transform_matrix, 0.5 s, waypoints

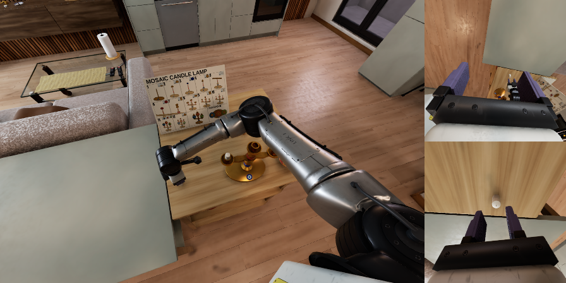R 495 -96 86, 0 0 -100, -99 17 0, 40. L 420 310 445, 0 0 -100, 93 -36 0, 94. Base. Camera 212 -46 754, 40 -36 -84, -66 -75 0
right matrix: -0.167 -0.986 -0.005 0.495 -0.986 0.167 -0.002 -0.096 0.002 0.004 -1.000 0.086; gripper: 0.040
left matrix: 0.362 0.932 0.001 0.420 0.932 -0.362 0.000 0.310 0.000 0.001 -1.000 0.445; gripper: 0.094
base: 0.000 0.000 0.000

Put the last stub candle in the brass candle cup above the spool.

right matrix: -0.169 -0.986 -0.003 0.492 -0.986 0.169 -0.001 -0.096 0.001 0.003 -1.000 0.031
left matrix: 0.362 0.932 0.001 0.420 0.932 -0.362 -0.001 0.310 0.000 0.002 -1.000 0.445
